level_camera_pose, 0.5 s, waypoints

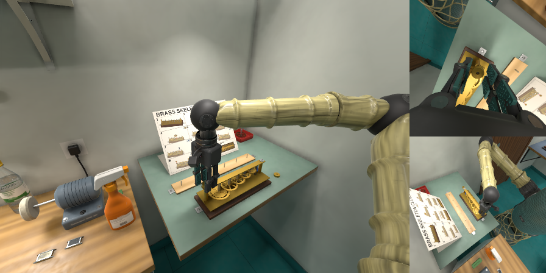R 4 378 407, 0 100 0, -71 0 71, 34. Base. Camera 1350, 0 46 89, 100 0 0
R501595352500600500429500571034 B500500500

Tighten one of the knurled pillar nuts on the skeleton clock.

R501595352500600500403500475034
